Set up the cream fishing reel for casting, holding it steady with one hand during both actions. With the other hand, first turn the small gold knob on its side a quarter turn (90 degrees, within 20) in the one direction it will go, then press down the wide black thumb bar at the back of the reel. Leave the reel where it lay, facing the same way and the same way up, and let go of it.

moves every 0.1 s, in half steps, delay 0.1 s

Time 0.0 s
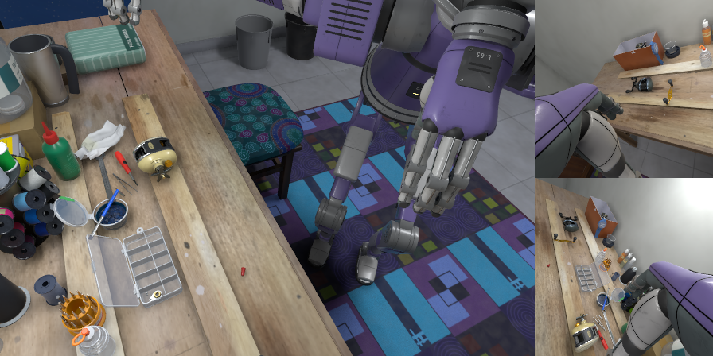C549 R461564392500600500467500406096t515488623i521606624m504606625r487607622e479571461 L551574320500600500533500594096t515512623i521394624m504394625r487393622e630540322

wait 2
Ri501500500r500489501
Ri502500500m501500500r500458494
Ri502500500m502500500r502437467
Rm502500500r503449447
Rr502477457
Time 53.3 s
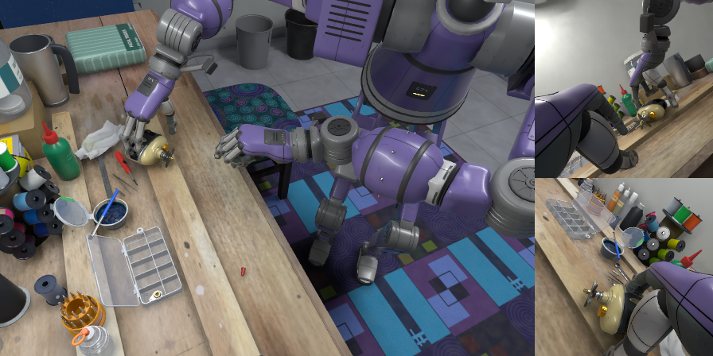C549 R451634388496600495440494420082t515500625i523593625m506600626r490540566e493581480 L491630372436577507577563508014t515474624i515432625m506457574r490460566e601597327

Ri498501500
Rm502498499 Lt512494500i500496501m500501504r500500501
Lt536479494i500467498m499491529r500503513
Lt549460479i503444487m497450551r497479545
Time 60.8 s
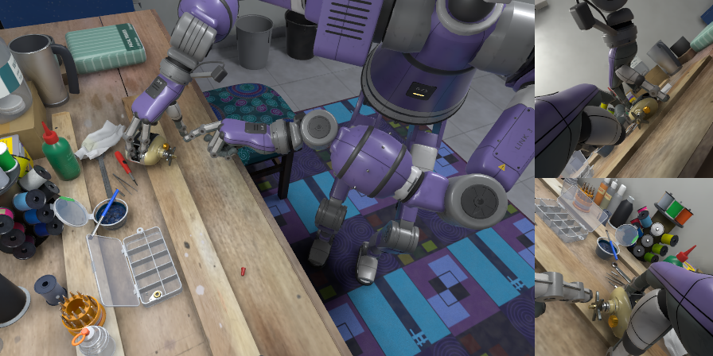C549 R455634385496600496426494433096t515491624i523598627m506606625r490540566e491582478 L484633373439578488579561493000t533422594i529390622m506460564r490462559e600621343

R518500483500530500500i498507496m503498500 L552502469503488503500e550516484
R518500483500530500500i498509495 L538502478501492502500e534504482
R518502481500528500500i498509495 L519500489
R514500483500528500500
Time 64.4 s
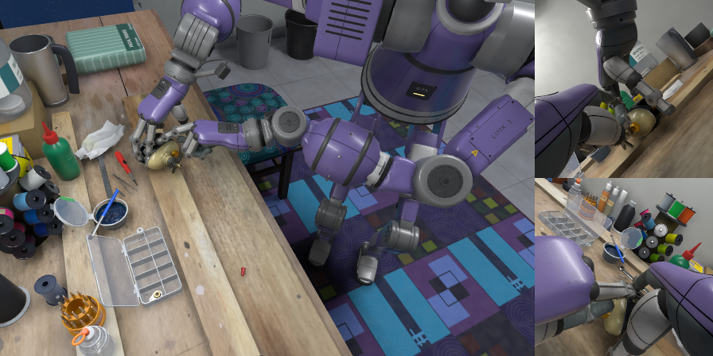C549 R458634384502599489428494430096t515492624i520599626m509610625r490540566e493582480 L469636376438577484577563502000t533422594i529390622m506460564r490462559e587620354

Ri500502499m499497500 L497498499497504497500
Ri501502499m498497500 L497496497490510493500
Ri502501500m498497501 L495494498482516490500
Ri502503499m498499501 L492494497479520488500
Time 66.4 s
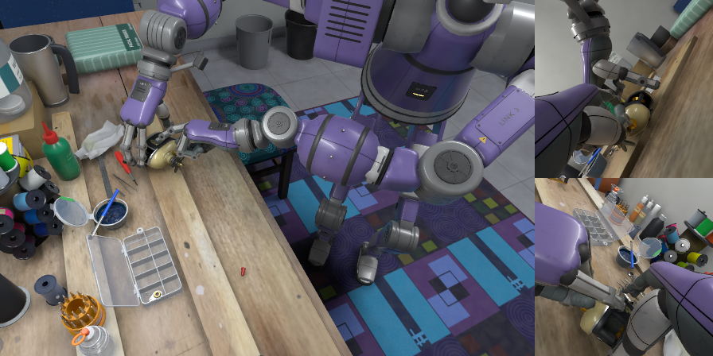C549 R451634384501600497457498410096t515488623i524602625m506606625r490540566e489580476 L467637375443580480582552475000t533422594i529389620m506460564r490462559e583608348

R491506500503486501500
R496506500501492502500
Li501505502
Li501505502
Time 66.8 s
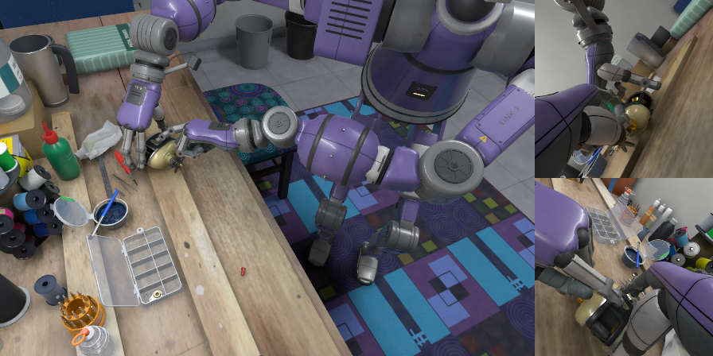C549 R449636384500600500467500405096t515488623i523602626m506606625r490540566e487581474 L467636375443580480582552475000t533422594i529389621m506460564r490462559e583608348

hold
Li501505502
hold
hold
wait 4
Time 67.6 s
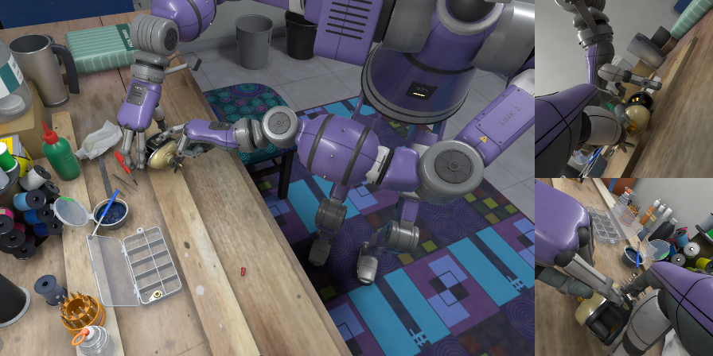C549 R449636384500600500467500405096t515488623i523602626m506606625r490540566e487581474 L467636375443579480581552475000t533422594i529390621m506460564r490462559e583608348

Li502505502
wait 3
Rt500501500i500502499m500499500 L500500500
R500502500500504500500t500506501i500499500m500497500r500500499 L502494499
Rt500502501i500501500m500498500r500500501 L504486500501502497500i501505502
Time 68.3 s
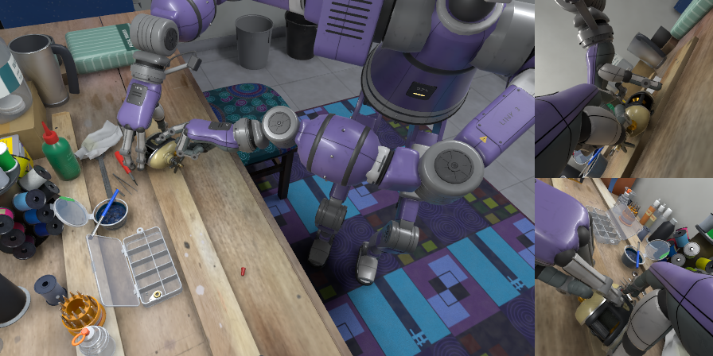C549 R449636384500600500467500406096t515488623i523602626m506606625r490540566e487581474 L467636375443579480581552475000t533422594i529390621m506460564r490462559e583608348

R501502502502504499500t500505501i500498499m500493500 L507480501504502494500
Rt500509501i501494499m500489500r500500501 L514480498510504489500i499500500
Rt500514500i500492499m500488500 L522486494517506485500i499496498
Rt500512500i500491499m500488500 L525488493522506481500
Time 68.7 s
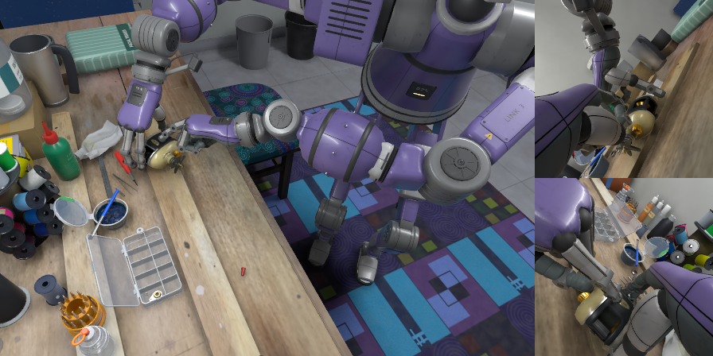C549 R449636384500600501465501406087t515495624i523596626m506598625r490540566e487581474 L469633375446583484583550475000t533422594i530395623m506460564r490462559e583603345

Rt500497500i500502500m500488500 L526490495524508480500i499497499
Rm500488500 L522492496518506483500
Rt501509501i500496501m500501500 L515494495514504487500
Rt501521500i500491500m500501499r500500497
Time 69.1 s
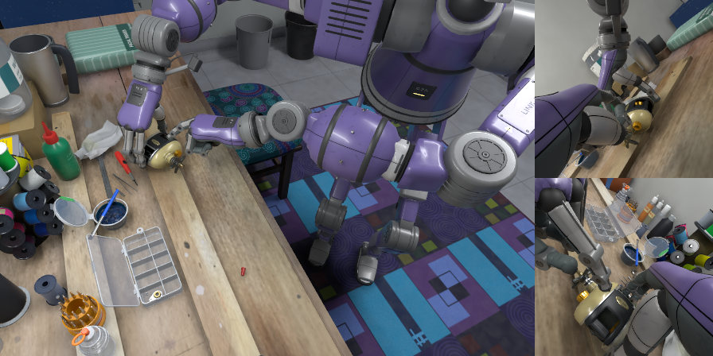C549 R449636384500600501465500406078t514497624i524594626m506585626r490540566e487581474 L475631374457590499588542479000t533422594i529390622m506460564r490462559e585595338

Rt501528499i499489500m500500499 L502500499
Rt501521499i499490500m500493499r500500497
Rt501517499i499487500m500491499r500500497
Rt501515499r500500497
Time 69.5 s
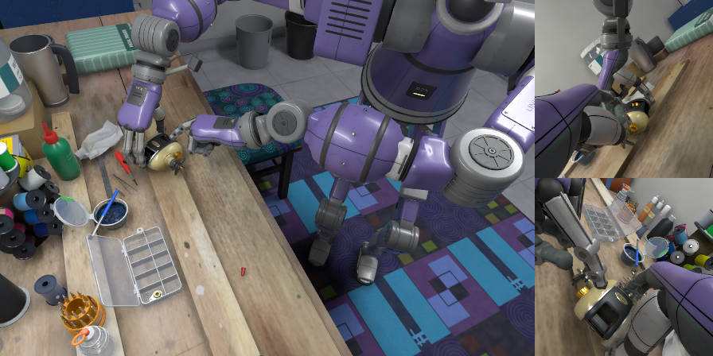C549 R449636384500600500465500406070t514506625i524593625m506589625r490540563e487581474 L476631374459591503589540479000t533422594i529390622m506460564r490462559e586593337

Rr500500497
R500500500500502500500t502517499m500493499r500500497
R500500500500506500500
R499500498500512500500i499490501r500501497
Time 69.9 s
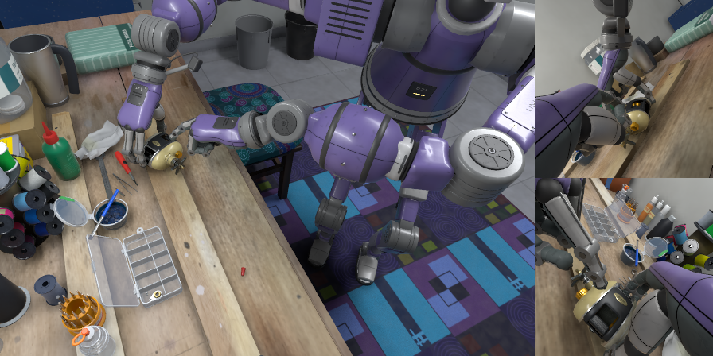C549 R449636384500600500464500407069t514505624i524591625m506587625r490540560e487581474 L476631374459591503589540479000t533422594i529390622m506460564r490462559e586593337

R499502498500520500500
R498502501500526500500
R498502501500528500500r500501499 L498502501
R499502498500528500500t502519499i498486500m500494500 L495504503
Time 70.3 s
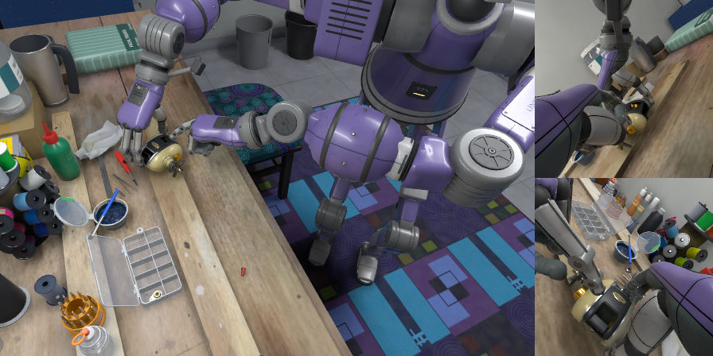C549 R449636384500600500452500412066t514507624i524591625m506584625r490541557e488581474 L476631374459591503589540479000t533422594i529390622m506460564r490462559e586593337

R499504498502530499500t501519499i499488500m500494500r500502499 L492506506
R499504498502530499500t501518498i499488499m500494499 L490508507
R500504500502524499500 L488508508
R498504501502516499500t502518498i498487500m500494499 L488508508e491516515
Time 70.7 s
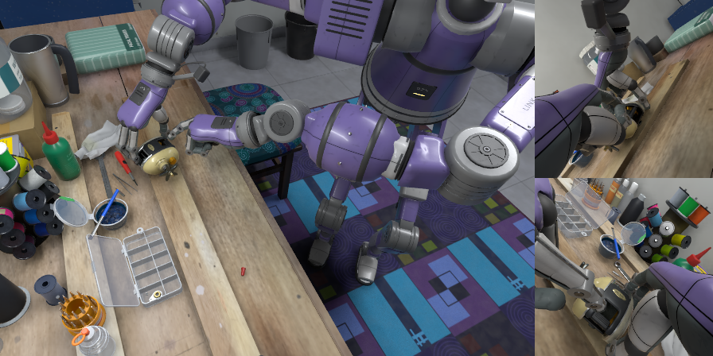C549 R449636384500600499434499425058t514512624i525588625m506580625r490543556e487582474 L474632375459591503589540479000t533422594i529390622m506460564r490462559e584594339

L492510506e495522513
R500504500502504499500 L495510504e498520510
L497508503e499512507
L498506501e500506504
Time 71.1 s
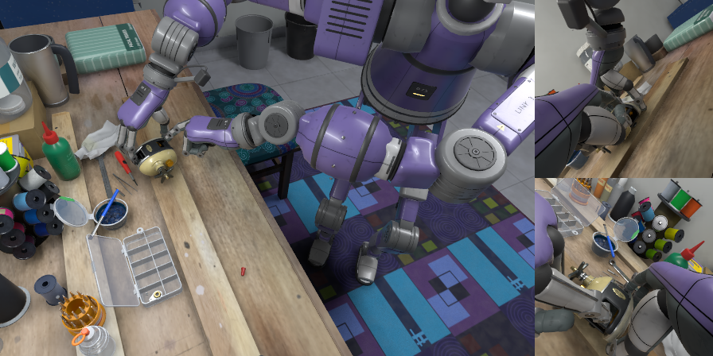C549 R449636383500600499429500430056t514513624i525589625m505578624r490543556e487582473 L473634376460591503589540479000t533422594i529390622m506460564r490462559e583597341

hold
Ri498486500m501498500
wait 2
R501504502501500502500
R501502502497500503500 L499502498
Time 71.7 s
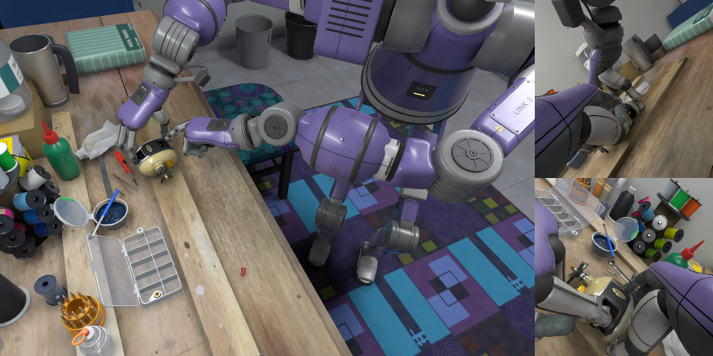C549 R449636383500600499429499430056t514513624i525589626m505578625r490543556e487582473 L473634377459591503589540479000t533422594i529390622m506460564r490462559e583598342

R502504504496500506500
R503504503495500509500 L498504496
R503502503496500506500 L498504496
R501502502497500503500
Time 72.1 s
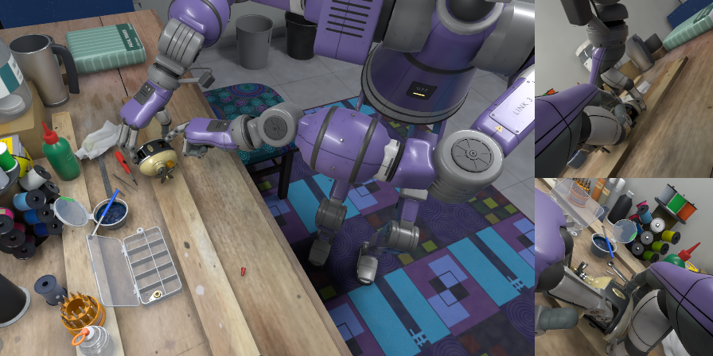C549 R449636384495600496429494430056t515513624i525589626m506578625r490543556e489583475 L472635376459591503589540479000t533422594i529390622m506460564r490462559e583598342

R500502500499500503500
L500500500
hold
hold
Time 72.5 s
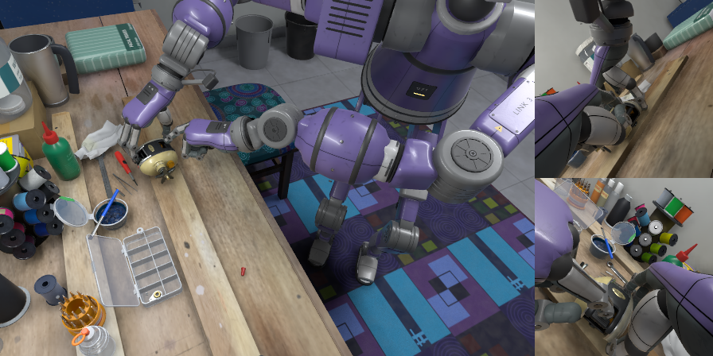C549 R449636384493600495429491430056t515513624i525589626m506578625r490543556e490583476 L472635376459591503589540479000t533422594i529390622m506460564r490462559e583598342

L500506500
L500512500
L499514498
L499512498
L500512500
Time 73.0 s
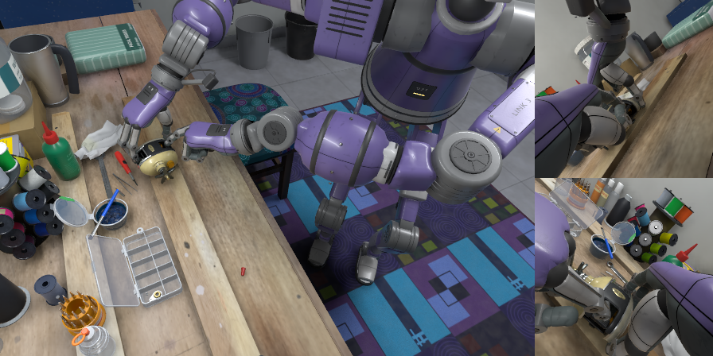C549 R449636384493600495429491430056t515513624i525589626m506578625r490543556e490583476 L472637376459591503589540479000t533422594i529390622m506460564r490462559e583599343

L500512500
L497512499
L497508499
L500508500
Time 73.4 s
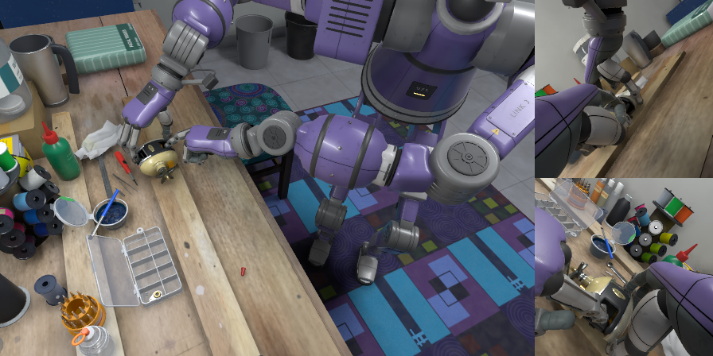C549 R449636384493600495429491430056t515513624i525589626m506578625r490543556e490583476 L472639376459591503589541479000t533422594i529389621m506460564r490462559e583600343

Li500502500
hold
hold
L499496498i501503501
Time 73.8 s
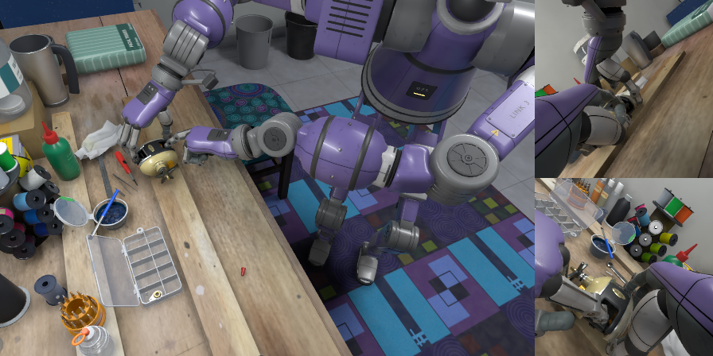C549 R449636384492600495429491430056t514513624i525589626m506578625r490543556e490583476 L472639376458591503589541479000t533422594i528388620m506460564r490462559e583601343

L500486500
L504472498i500504502
L511460495i500501501
L523452487i500499500
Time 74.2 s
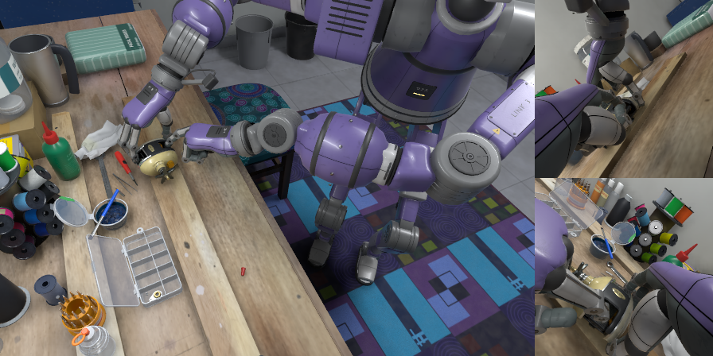C549 R449636384493600495429491430056t514513624i525589626m506578625r490543556e490583476 L472637376459591503589540479000t533422594i529391621m506460564r490462559e583599342

L532450483
L531456486
L522468490502500499500e516480477
Re500492500 L511484495e507482486
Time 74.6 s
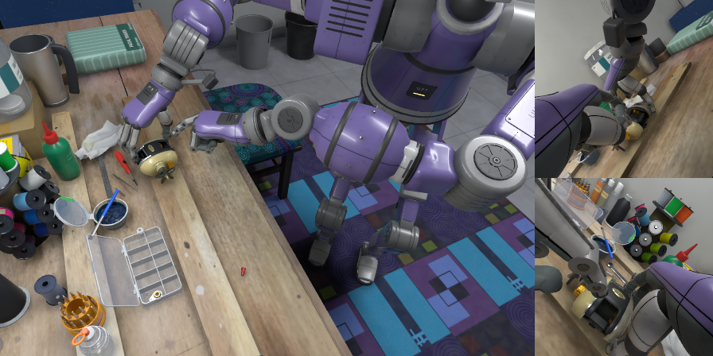C549 R449636384493600495429491430056t515513624i525589626m506578625r490543556e490583476 L478626373459591503589540479000t533422594i529390621m506460564r490462559e588595336

Le502494495
hold
hold
Rt501512499i498489500
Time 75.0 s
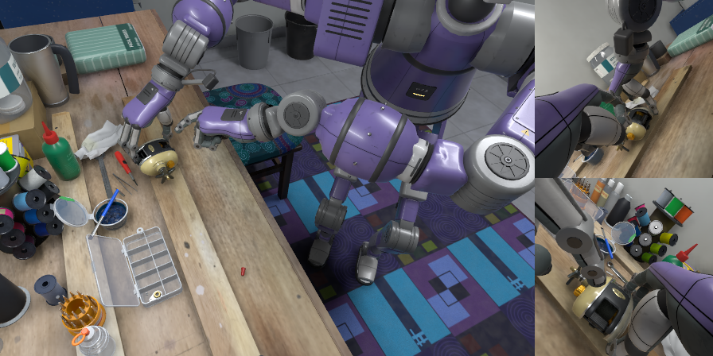C549 R449636384493600495429491430056t515513624i525589626m506578625r490543556e489583476 L480624372459591503589540479000t533422594i529390621m506460564r490462559e589593334

Rt500504500i499496500m500499500
Rt500499500i500501500m500501500
R500502500t500499500i500502500m500502500
Rt500499500i500502500m500503500
Rt500498500i500503500m500503500
Rt500493500i499506500m500508500r500499502
Rt500488500i498513499m501517500r500499505
Rt501484500i497513499m501525500r500497507
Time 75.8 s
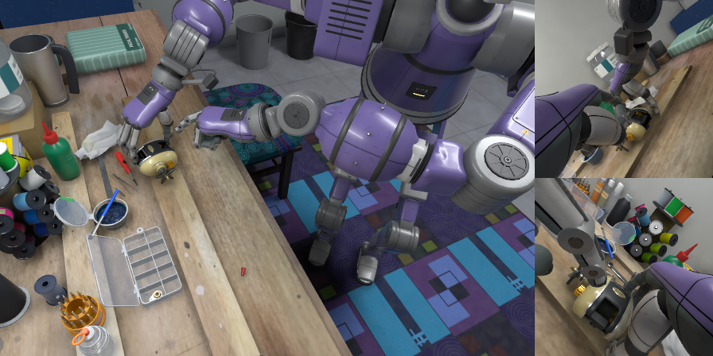C549 R449636384493600495429491430062t514510625i526592626m505581625r490543556e490583476 L480624372459591503589540479000t533422594i529390621m506460564r490462559e589593334

Rt501487500i497510498m502524499r500498507
R500500500i498508496m501514498r500499505
Ri500502500m500499500r500500503
Ri501499501m500493501
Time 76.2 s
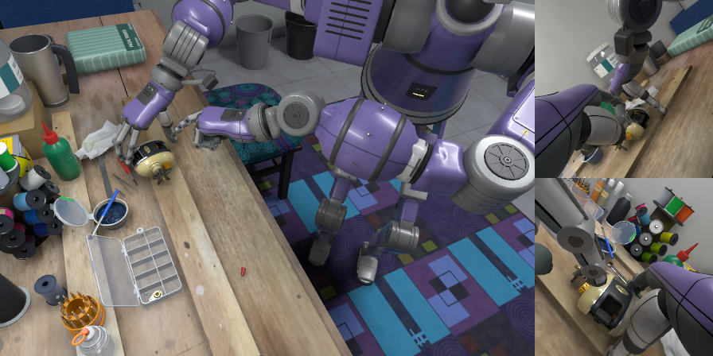C549 R449637384493600495429491430096t515492624i523607623m507610624r490540564e489583476 L480624372460591503589540479000t533422594i529390621m506460564r490462559e589593334

Rm500493501
Ri500497502
Ri500497501
Ri500496501
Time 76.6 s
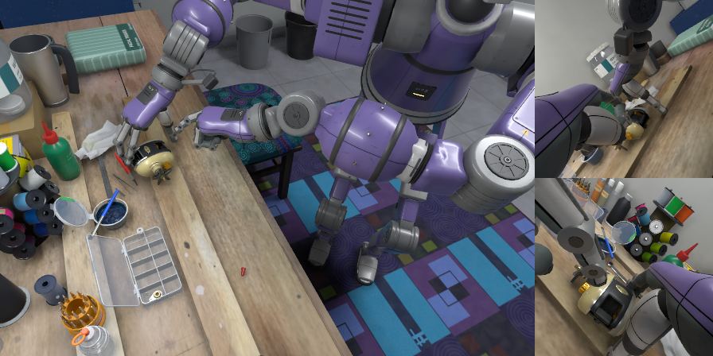C549 R449636384493600495429491430096t515492624i524606624m507603625r490540566e489583476 L480624372460591503589540479000t533422594i529390621m506460564r490462559e589593334

hold
hold
Ri501503499
Ri501505498
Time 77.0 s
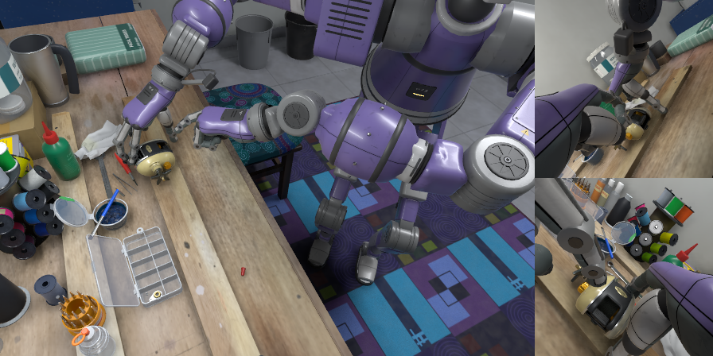C549 R449636384493600495429491430094t515492624i523599626m507603625r490540566e489583476 L480624372459591503589540479000t533422594i529390621m506460564r490462559e589593334

hold
Ri500504499
R499498498t500497499i500506498m500502500
R497496497i500504498
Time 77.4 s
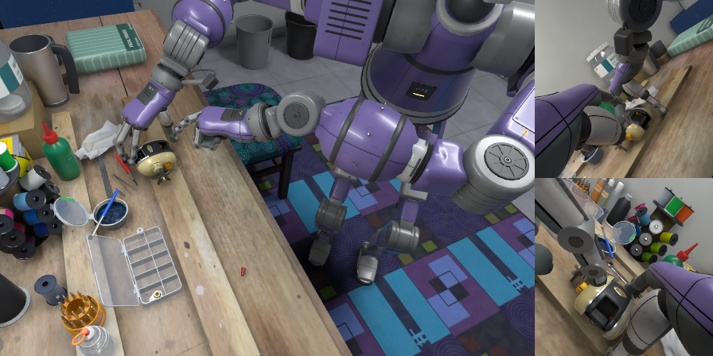C549 R449636384493600495429491430095t515492624i524601626m507603625r490540566e489583476 L480624372460591503589540479000t533422594i529390621m506460564r490462559e589593334

R494492496t500496499i500504499m500503501
R496488495
R497490495m500501500
hold
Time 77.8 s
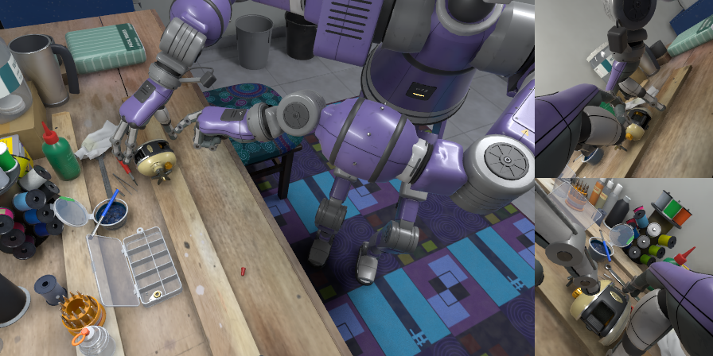C549 R448634383493600495429491430096t515487623i524604625m507606626r490540566e489582475 L480624372460591503589540479000t533422594i529390621m506460564r490462559e589593334

hold
hold
R499486503 L511492495
R497468503 L523484492
R501450506 L537476485
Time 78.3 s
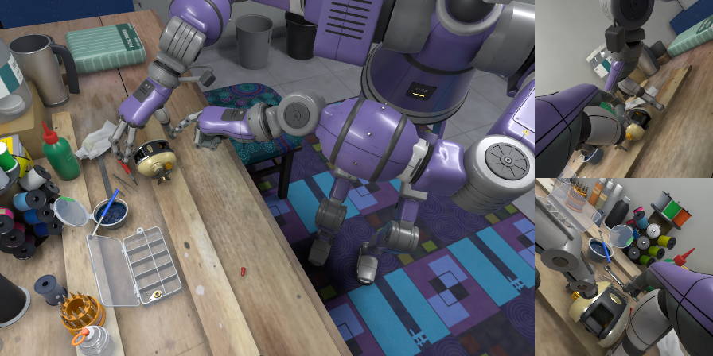C549 R448633383493600495429492430096t515487623i524604625m507606625r490540566e489582475 L480624372460591503589540479000t533422594i529390621m506460564r490462559e590593334

R503436512 L546468481
R506428522e514496516 L551466481e541460461
R510426531e517496518 L551466481e542450463
R511440528e516498515 L539474484e534466473
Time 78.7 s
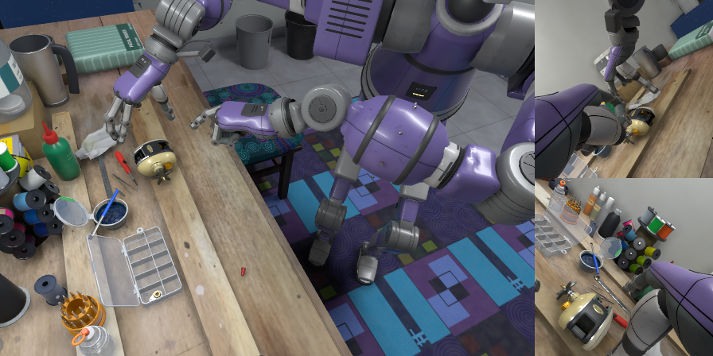C549 R448620386493600495429491430096t515487623i524604625m507606625r490540566e491582477 L490618368459591503589541479000t533422594i529390621m506460564r490462559e597589327

R507458521 L528480489
R502478510 L515490493
hold
R500500500
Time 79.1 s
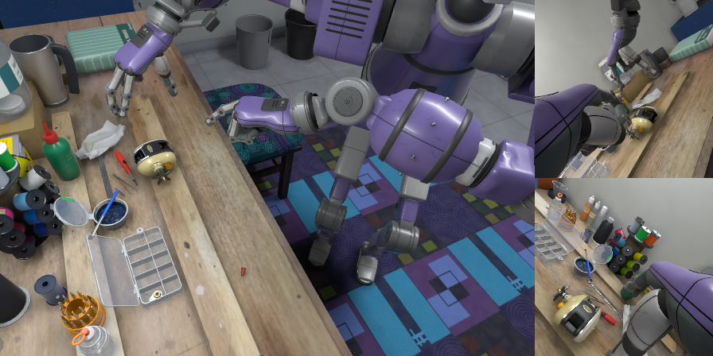C549 R450611390493600495429491430096t515487623i524604625m507606625r490540566e493582480 L496613366459591503589541479000t533422594i529390621m506460564r490462559e603584323

hold
hold
hold
hold
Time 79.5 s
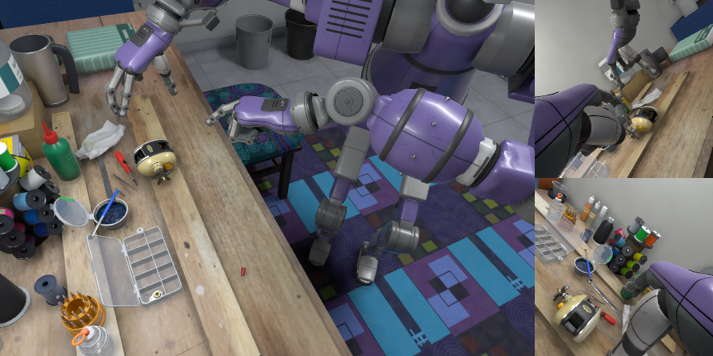C549 R450610390493600495429491430096t515487623i524604625m507606625r490540566e493582480 L496613366459591503589540479000t533422594i529390621m506460564r490462559e603584323

hold
hold
hold
hold
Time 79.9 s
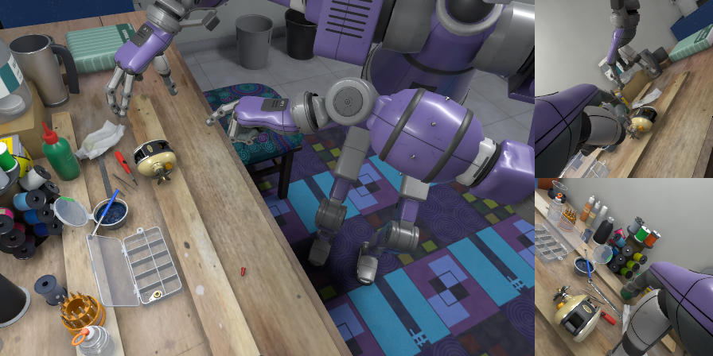C549 R450610390493600495429491430096t515487623i524604625m507606625r490540566e493582480 L496613366460591503589540479000t533422594i529390621m506460564r490462559e603584323

done
